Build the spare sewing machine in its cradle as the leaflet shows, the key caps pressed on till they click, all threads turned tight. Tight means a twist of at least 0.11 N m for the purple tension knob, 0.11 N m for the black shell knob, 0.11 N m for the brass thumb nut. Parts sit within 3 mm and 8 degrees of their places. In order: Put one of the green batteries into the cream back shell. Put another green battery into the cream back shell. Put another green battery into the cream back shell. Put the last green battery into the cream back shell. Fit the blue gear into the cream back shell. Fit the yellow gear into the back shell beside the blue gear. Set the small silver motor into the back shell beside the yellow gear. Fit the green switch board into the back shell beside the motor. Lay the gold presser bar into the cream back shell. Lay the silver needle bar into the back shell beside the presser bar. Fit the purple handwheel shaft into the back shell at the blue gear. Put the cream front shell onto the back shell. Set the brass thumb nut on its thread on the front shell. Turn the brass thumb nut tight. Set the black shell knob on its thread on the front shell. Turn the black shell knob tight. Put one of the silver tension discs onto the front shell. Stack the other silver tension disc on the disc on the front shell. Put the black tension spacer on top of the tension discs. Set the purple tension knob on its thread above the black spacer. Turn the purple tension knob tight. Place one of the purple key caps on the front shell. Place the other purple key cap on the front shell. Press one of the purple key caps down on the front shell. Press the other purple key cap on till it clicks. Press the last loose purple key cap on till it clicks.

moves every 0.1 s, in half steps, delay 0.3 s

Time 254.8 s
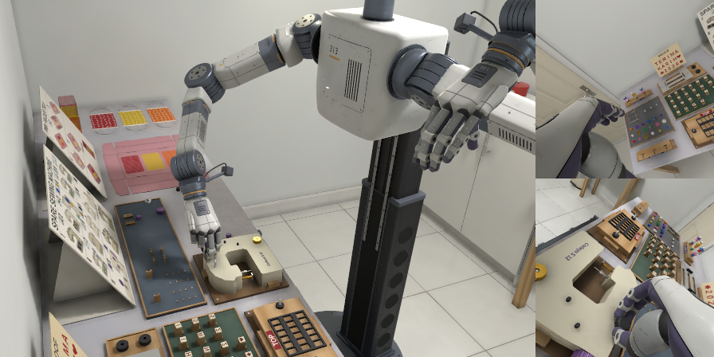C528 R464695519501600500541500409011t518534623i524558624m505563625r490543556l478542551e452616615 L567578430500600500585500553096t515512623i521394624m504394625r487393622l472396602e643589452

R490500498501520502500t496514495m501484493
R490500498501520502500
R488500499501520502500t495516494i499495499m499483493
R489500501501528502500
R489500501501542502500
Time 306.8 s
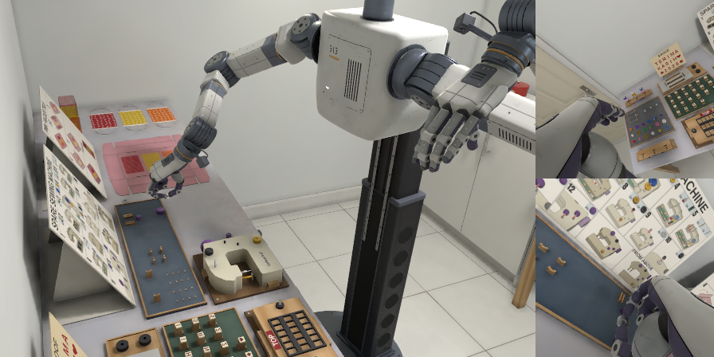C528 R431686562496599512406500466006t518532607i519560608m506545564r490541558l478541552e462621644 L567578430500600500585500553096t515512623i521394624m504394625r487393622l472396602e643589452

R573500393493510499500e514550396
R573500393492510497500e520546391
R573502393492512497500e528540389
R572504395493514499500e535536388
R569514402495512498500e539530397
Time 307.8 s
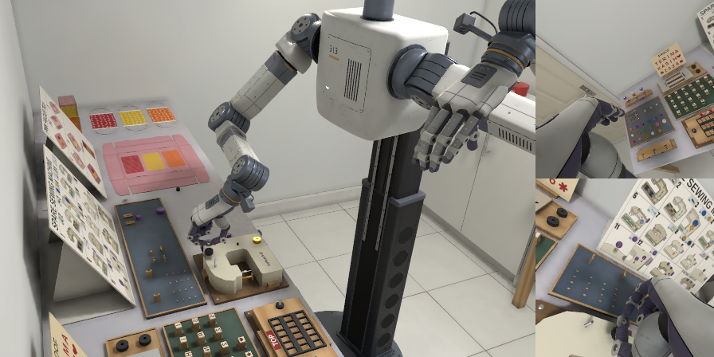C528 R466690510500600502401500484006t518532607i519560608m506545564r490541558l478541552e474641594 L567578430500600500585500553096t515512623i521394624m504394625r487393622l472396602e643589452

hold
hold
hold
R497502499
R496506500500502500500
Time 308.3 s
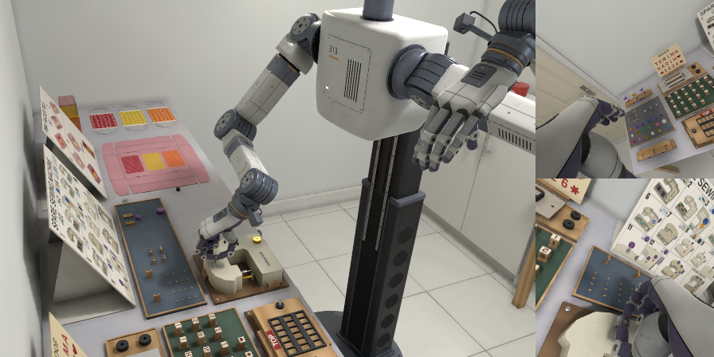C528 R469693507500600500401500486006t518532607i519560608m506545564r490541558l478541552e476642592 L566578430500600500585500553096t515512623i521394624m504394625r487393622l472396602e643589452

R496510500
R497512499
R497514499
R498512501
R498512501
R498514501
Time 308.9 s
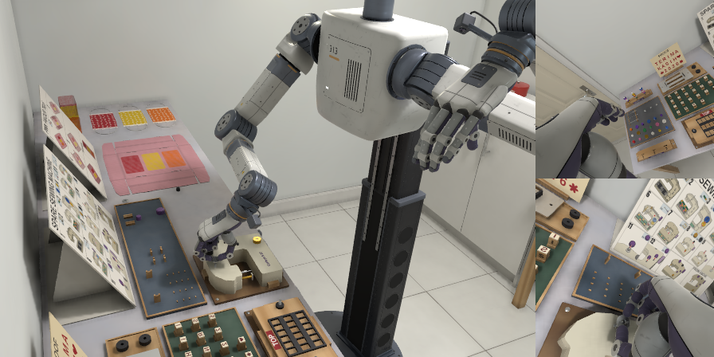C528 R468695506500600500401500487006t518531607i519560608m506545564r490541558l478541552e477643592 L567578430500600500585500553096t515512623i521394624m504394625r487393622l472396602e643589452

R500514500
R500514500
R500512500
R500512500
hold
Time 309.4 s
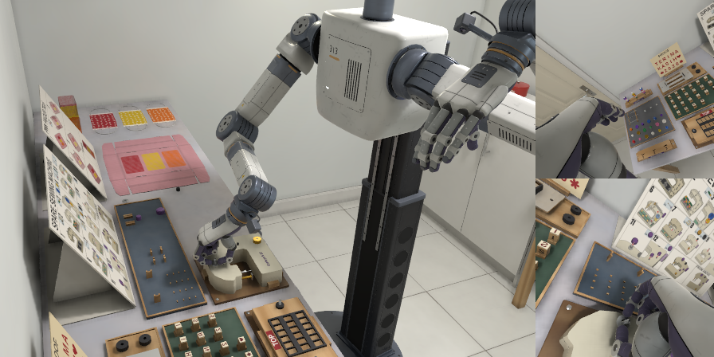C528 R468698506500600500401500487006t518531607i519560608m506545564r490541558l478541552e478644592 L567578430500600500585500553096t515512623i521394624m504394625r487393622l472396602e643589452

hold
hold
Rt501502498i500497498r500501500
Rt500501500i500499500
Rt500499500i500501500r500499500
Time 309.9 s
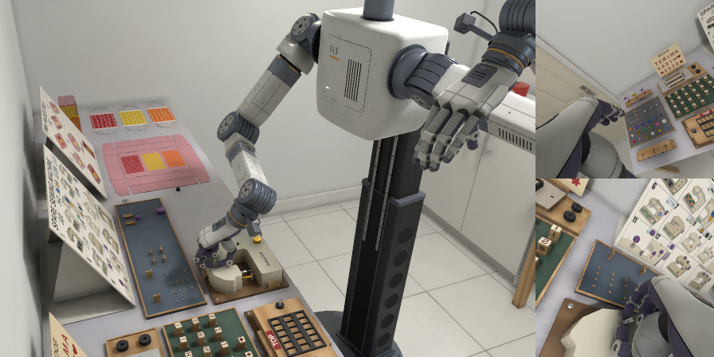C528 R468700506500600500401500487006t518532607i519560608m506545564r490541558l478541552e478644592 L567578430500600500585500553096t515512623i521394624m504394625r487393622l472396602e643589452

Rt500496501i500503500r500499500
Rt500494501i500505500
Rt499493501i499508500m500499504r500500503l500499503
Ri499507500m500499507r500500504l500499504
R500502500t499496500i499505500m500499507l500499503
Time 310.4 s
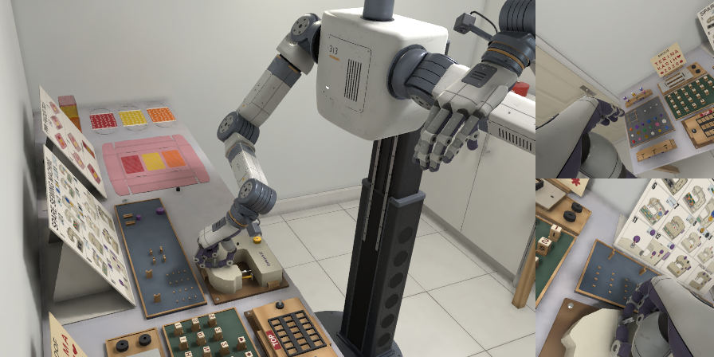C528 R468700506500600500401500487008t518530607i518562608m506545564r490541558l478541552e478644592 L567578430500600500585500553096t515512623i521394624m504394625r487393622l472396602e643589452

Ri499500500m500500505r500500502
R500500500i500498500m500500503r500500502l500500502
R500496500t500499500r500500502
R500488500m500500501r500500502l501500502
R500482500t500502500r500500502
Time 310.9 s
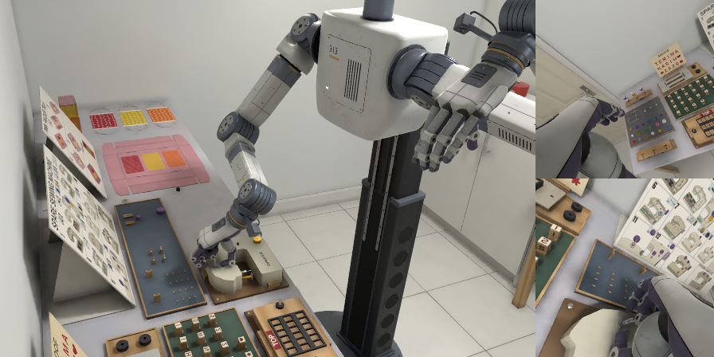C528 R468700506500600500401500487017t517524606i517569608m506543573r490541562l478540556e478644592 L567578430500600500585500553096t515512623i521394624m504394625r487393622l472396602e643589452

R500486500t500503500r500500502l501500501
R500494500
R500498500r500499501l500499501
hold
hold
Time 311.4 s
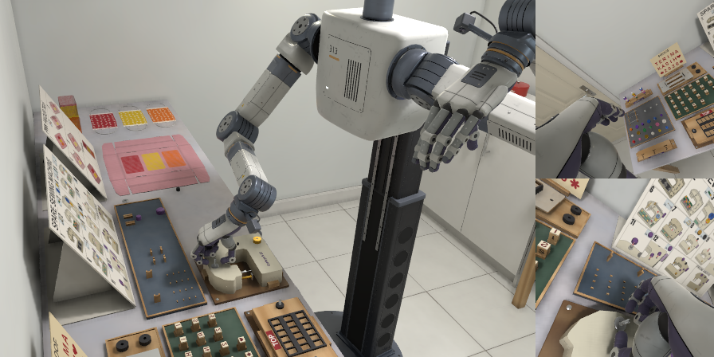C528 R468697507500600500401500487014t517526606i517567608m506543574r490541565l479540558e478644592 L567578430500600500585500553096t515512623i521394624m504394625r487393622l472396602e643589452

R494482505t500498500i500502500
R484464517e475486517
R463454542e462478544
R444460567499498498500e458476571
R429472586499496498500e459474595
R423486596500494500500e462472605
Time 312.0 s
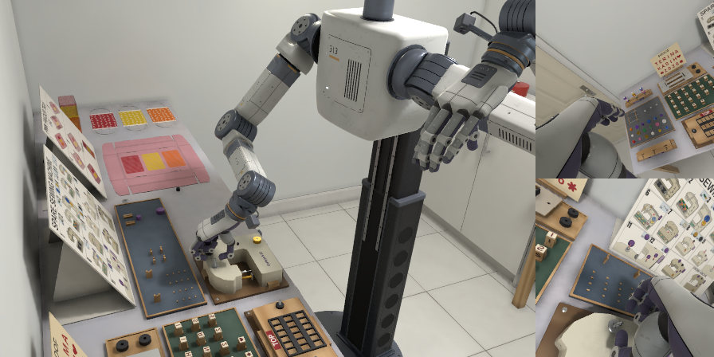C528 R466692509500600500401500487016t517525606i517569608m506543574r490540566l478539559e473641596 L567578430500600500585500553096t515512623i521394624m504394625r487393622l472396602e643589452

R419496600e468468609
R418500598500496500500e476464607
R418500598500496500500e483460603
R418500598500496500500e488456599
R420500598500496500500e491452592
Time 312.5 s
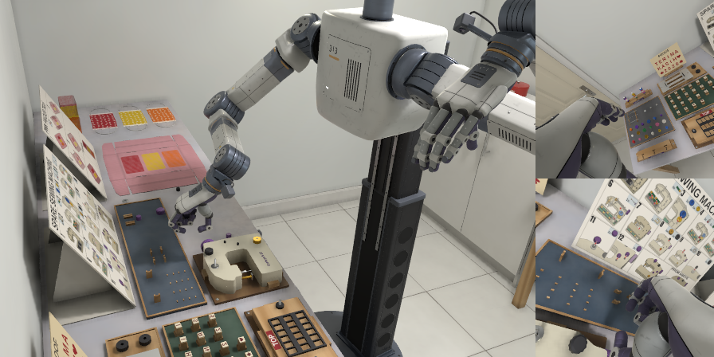C528 R448687531500600500401500483016t517525606i517569608m506543574r490540566l478539559e465634621 L566578430500600500585500553096t515512623i521394624m504394625r487393622l472396602e643589452

R418500598500496500500e497450587
R418500598500496500500e501448580
R419500600500496500500
R420500598500496500500
R420500598
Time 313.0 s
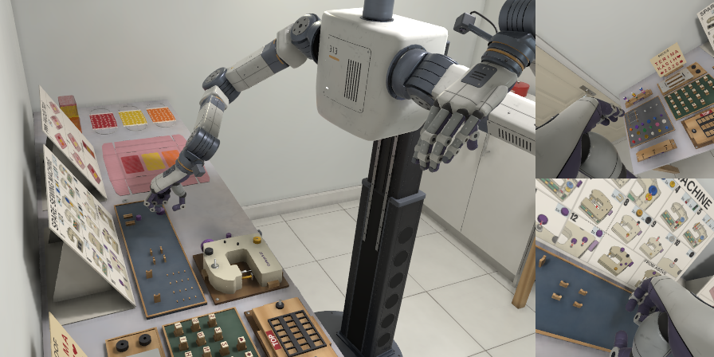C528 R427688555500600500402500480016t517525606i517569608m506543574r490540566l478539559e463622644 L566578430500600500585500553096t515512623i521394624m504394625r487393622l472396602e643589452

R420500598500496500500
R418504598500496500500
R420518598500496500500e504466529
R424534593
R432552582500498500500
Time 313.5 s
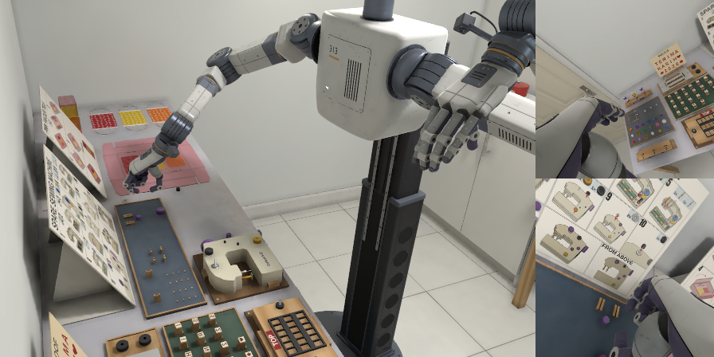C528 R407688580501600500403501476016t517525606i517569608m506543574r490540566l478539559e465611658 L567578430500600500585500553096t515512623i521394624m504394625r487393622l472396602e643589452

R442560570
R457554551501498502500
R471538535
R486520516
hold
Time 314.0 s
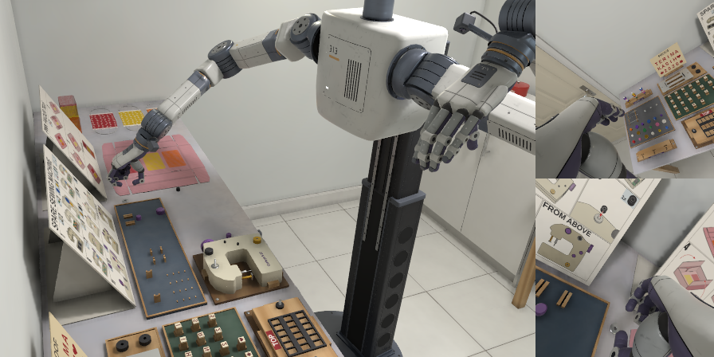C528 R390698600501600500403501474016t517525606i517569608m506543574r490540566l478539559e465611658 L566578430500600500585500553096t515512623i521394624m504394625r487393622l472396602e643589452

R500500500
hold
hold
R503522492
R504542487
R506550486
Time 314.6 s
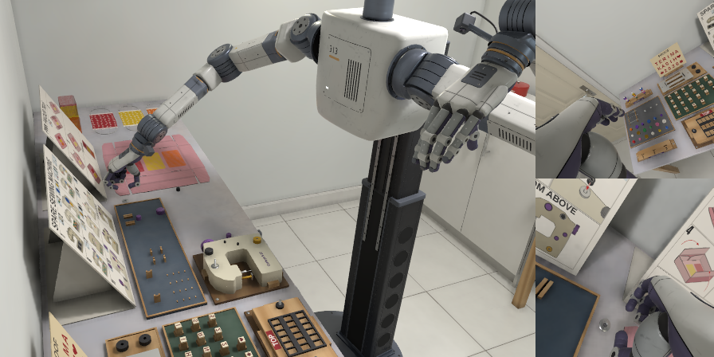C528 R387702604500600500403500474016t517525606i517569608m506543574r490540566l478539559e465612657 L567578430500600500585500553096t515512623i521394624m504394625r487393622l472396602e643589452

R502540495
R501524497
hold
hold
hold
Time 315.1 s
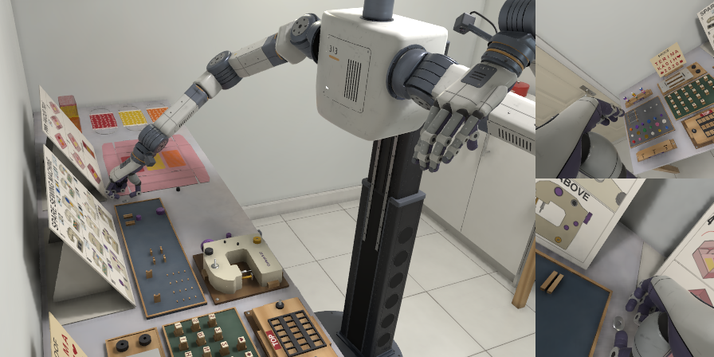C528 R388711601500600500404500474016t517525606i517569608m506543574r490540566l478539559e465618652 L566578430500600500585500553096t515512623i521394624m504394625r487393622l472396602e643589452

hold
R498502501
R498506501
R500508500
R502508499
R500506500
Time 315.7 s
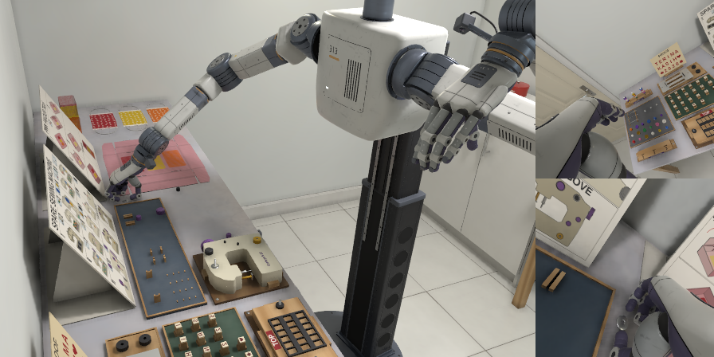C528 R388712601500600500403500474016t517525606i517569608m506543574r490540566l478539559e465618652 L566578430500600500585500553096t515512623i521394624m504394625r487393622l472396602e643589452

hold
R500500500i499500501
hold
hold
hold
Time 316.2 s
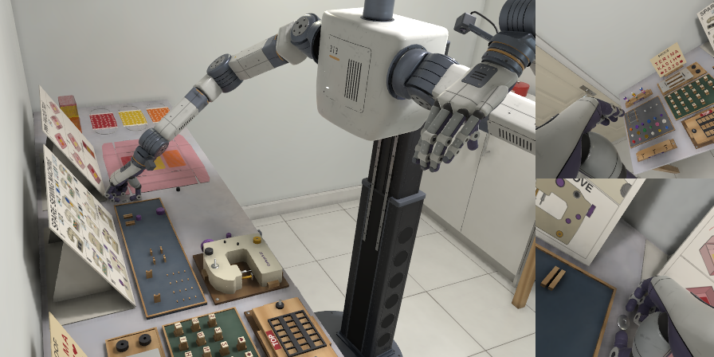C528 R388713601500600500403500474016t517525606i517569607m506543574r490540566l478539559e465619651 L567578430500600500585500553096t515512623i521394624m504394625r487393622l472396602e643589452

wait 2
Rt501505500i501495500
hold
Ri500495500
Rt500502500i500495500
hold
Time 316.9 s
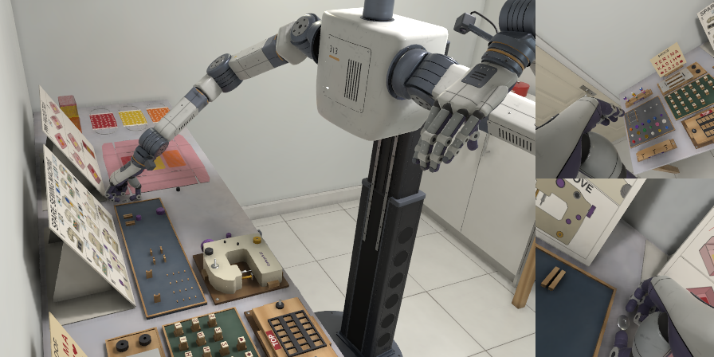C528 R388712601500600500403500474013t517527606i517566608m506543574r490540566l478539559e465618651 L567578430500600500585500553096t515512623i521394624m504394625r487393622l472396602e643589452

Rt500502500i501495500
Rt500503500i501495500
Rt500502500i500498500
R502502499t500501499i500498499
Rt500503498i500497498m500500497r500500497l501501498
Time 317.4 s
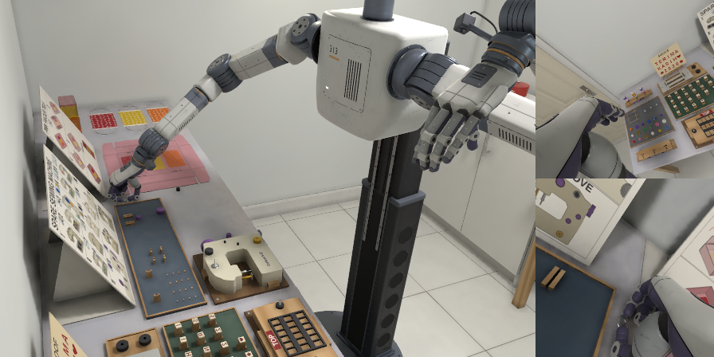C528 R388712601500600500403500474006t518531607i518560608m506543574r490540566l478539559e465618651 L567578430500600500585500553096t515512623i521394624m504394625r487393622l472396602e643589452

hold
Rt500504498i501495498m500500497r500500497l501501497
Rm500500497r500500497
hold
Rm500500497r500500497l500500498
R500500500
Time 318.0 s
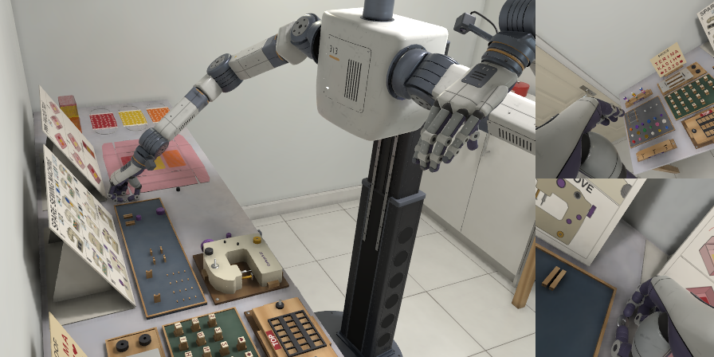C528 R388712601500600500403500474005t518531607i518560608m507543570r490540562l479540556e465618651 L567578430500600500585500553096t515512623i521394624m504394625r487393622l472396602e643589452

R500496500m500500497r500501498l500500498
R500492500
R501480497m500501498r500501498l500501498
R506470490
R522452473
R542438451r500502499
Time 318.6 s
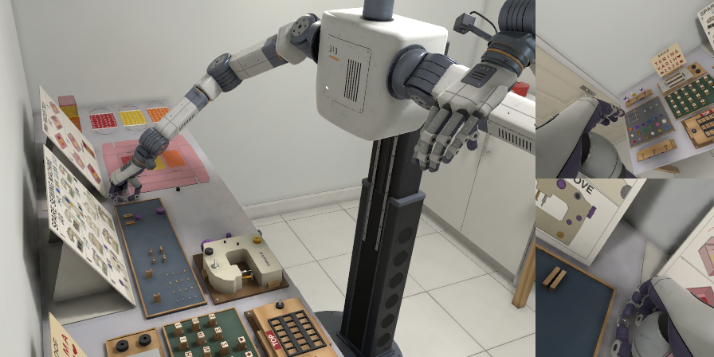C528 R388711601500600500403500474005t518531607i518560608m507544566r490541559l479540553e465618652 L566578430500600500585500553096t515512623i521394624m504394625r487393622l472396602e643589452

R556424433
R561420426
R567422421
R572434416e493494495
R577454409e489510479
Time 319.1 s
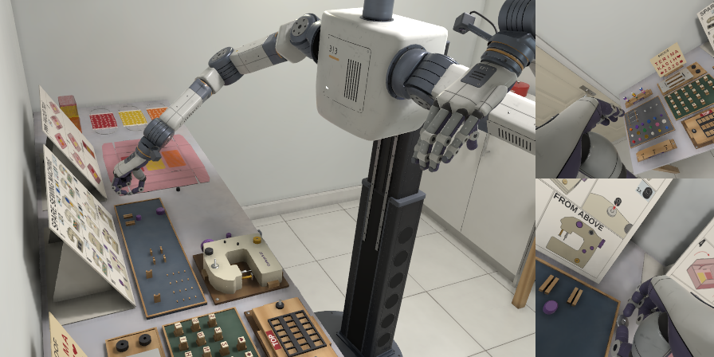C528 R397697591500600500403500474006t518532607i518560608m507544565r490543557l478541552e466613658 L566578430500600500585500553096t515512623i521394624m504394625r487393622l472396602e643589452

R580476402e490528463
R583492399499500498500e491542448
R583498399e493548438
R584500401e494550431
R586500400e496552423
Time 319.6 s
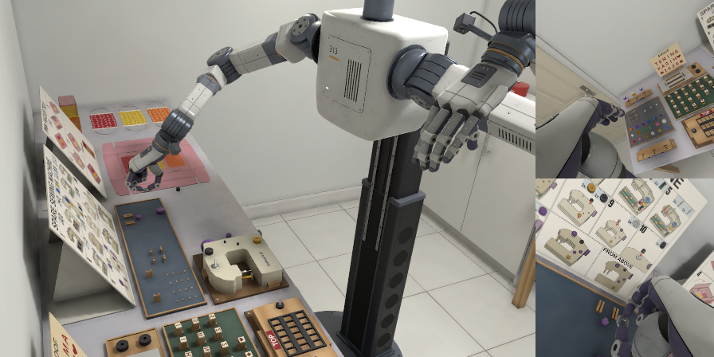C528 R415685569500600500403500474006t518532607i518560608m507544565r490543557l478541552e464617651 L567578430500600500585500553096t515512623i521394624m504394625r487393622l472396602e643589452

R584500401e500550417
R585500398e503550411
R584500401e508546406
R586500400e514544401
R584500401e519538398
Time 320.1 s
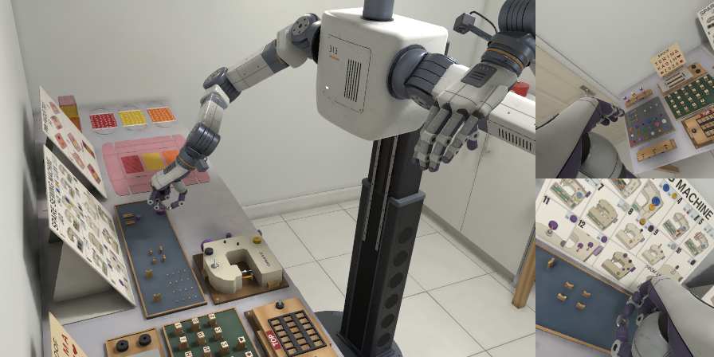C528 R437684544500600500403500474006t518532607i518560608m507544565r490543557l478541552e464629632 L566578430500600500585500553096t515512623i521394624m504394625r487393622l472396602e643589452

R583502399e524534393
R579510405e529530399
R572522413e537526409
R557530435e533520433
R536532457
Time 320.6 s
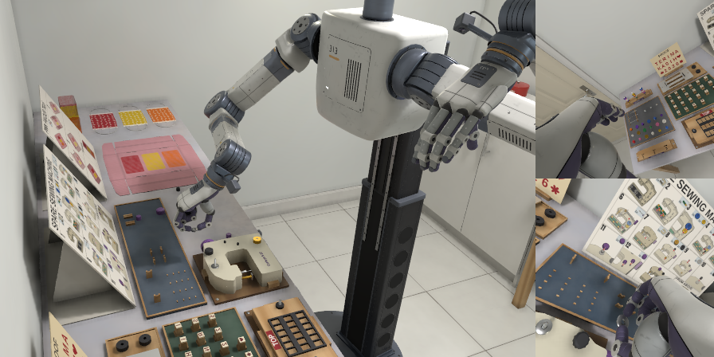C528 R458685519500600500403500474006t518532607i518560608m507544565r490543557l478541552e469639606 L566578430500600500585500553096t515512623i521394624m504394625r487393622l472396602e643589452

R519522479
hold
R500502500498498501500
hold
R500500500
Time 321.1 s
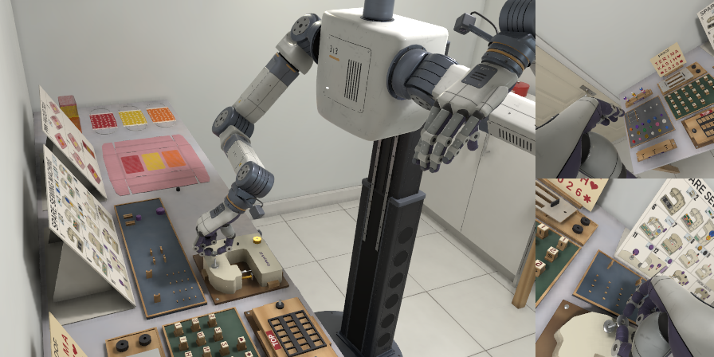C528 R468691507500600500403500474006t518532607i518560608m507544565r490543557l478541552e475642595 L567578430500600500585500553096t515512623i521394624m504394625r487393622l472396602e643589452

R500502500
R500506500
R498510501
R498512501
R501512502
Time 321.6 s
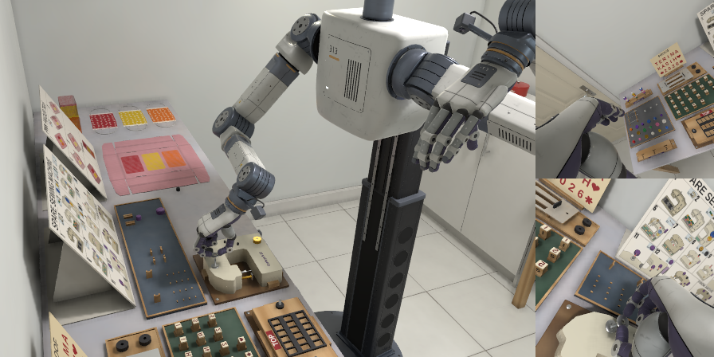C528 R468691507500600499404500473006t518532607i518560608m507544565r490543557l478541552e475642596 L567578430500600500585500553096t515512623i521394624m504394625r487393622l472396602e643589452

R501512502
R500512500
R500514500
R500514500
R500512500
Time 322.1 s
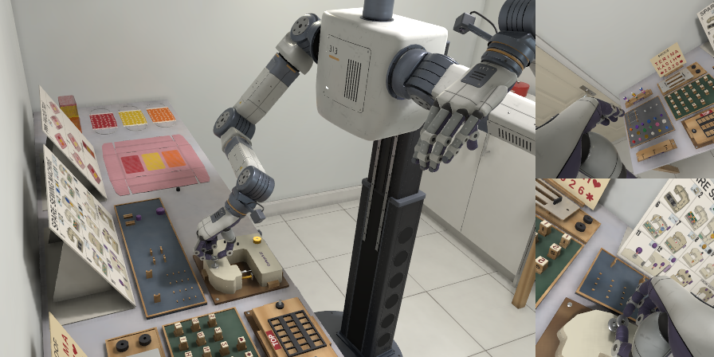C528 R468694507500600499404500473006t518532607i518560608m507544565r490543557l478541552e475643596 L567578430500600500585500553096t515512623i521394624m504394625r487393622l472396602e643589452

R500512500
R500512500
R500512500
R500510500t499503499i501494497
R500506500
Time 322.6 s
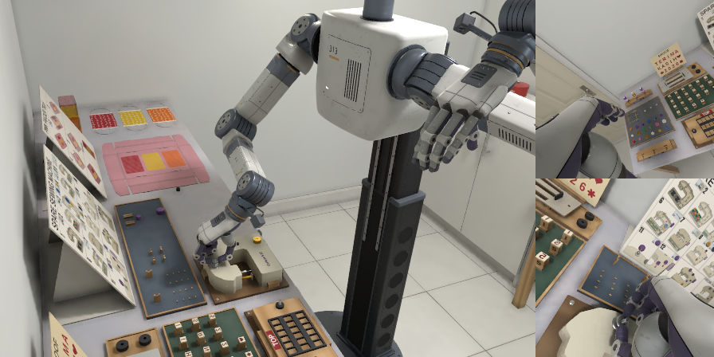C528 R468697507500600500404500473006t518532607i518560608m507544565r490543557l478541552e476644596 L567578430500600500585500553096t515512623i521394624m504394625r487393622l472396602e643589452

hold
hold
Rt500502499i501496498
Rt500501500i500499500
Rt500498500i500502500
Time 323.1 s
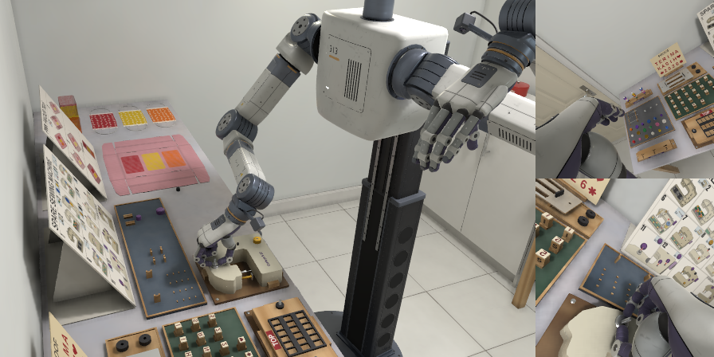C528 R468699507500600499404500473006t518531607i518560608m507544565r490543557l478541552e477644596 L567578430500600500585500553096t515512623i521394624m504394625r487393622l472396602e643589452

Rt500495501i500504500
Rt500493500i499508499m500500502r500499502l500499501
Rt500497500i499506500m500499505r500500503l500499504
R500498500t499500499i499503500m500500506r499500504l500499503
Rm500500506r499500504
Rm500500504l500500502
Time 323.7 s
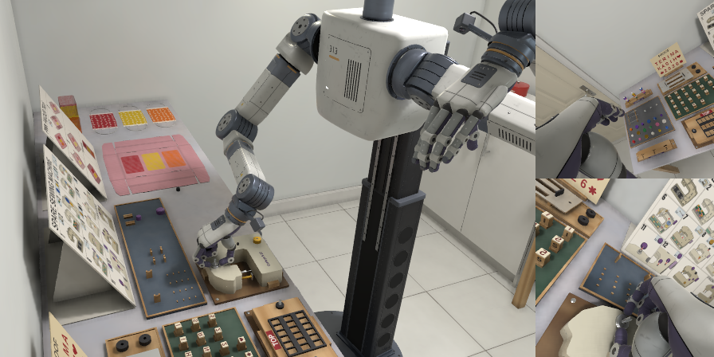C528 R468699507500600499404500473014t518526607i518566608m507544566r490542558l478540553e477644596 L566578430500600500585500553096t515512623i521394624m504394625r487393622l472396602e643589452

R500498500r500500502
R500494500m500500502r500500502
R500484500l501500502
R500482500
R500488500r500499501
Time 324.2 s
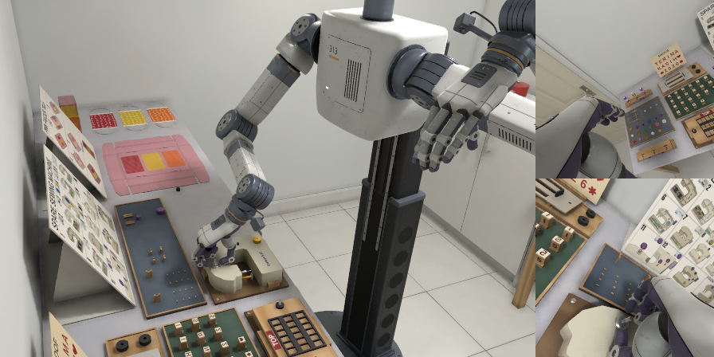C528 R468699507500600499404500473014t517527607i517567608m507544573r490542563l478540557e477644596 L566578430500600500585500553096t515512623i521394624m504394625r487393622l472396602e643589452

Rl500500501
hold
Rr500499501l500499501
R498498501
R496484506t501503499i501497499m500500499r500499500l501500500
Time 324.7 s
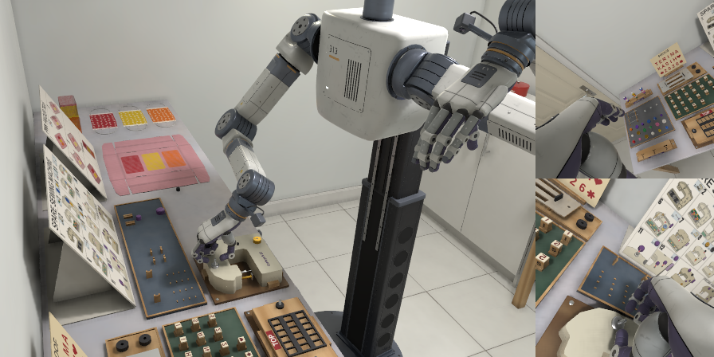C528 R468696507500600499404500473014t517527606i517567608m507544574r490541565l478540559e476644596 L566578430500600500585500553096t515512623i521394624m504394625r487393622l472396602e643589452

R493466517500502500500t500501500i500498500m499500500r500500501e482488514
R484456547t500502499i500498499m500500499r501500500e472484541
R472458577502502499500t500500501i499500500m500500501e467482571
R464472601502504499500i500500501e472482598
R460486615500506500500t500499500i500500501e478480610
R459496618r499500500e484474618
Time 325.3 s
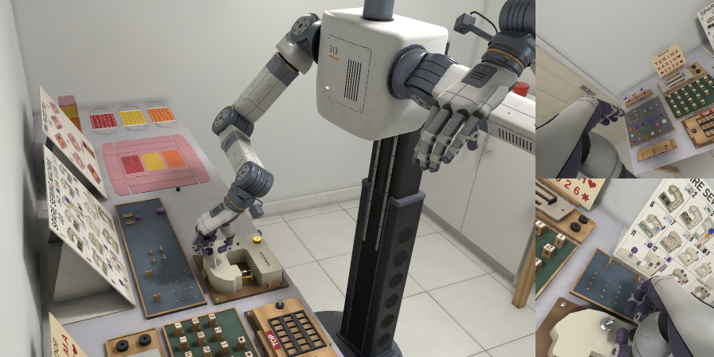C528 R466689513500600499403500474011t517529606i517565607m506544574r490540566l479539559e471641604 L567578430500600500585500553096t515512623i521394624m504394625r487393622l472396602e643589452

R457498619502504499500e490466620
R459500618502504499500i500500499e495458617
R457500619500504500500e500450617
R458500620500504500500e505442614
R457500619500504500500e509434610
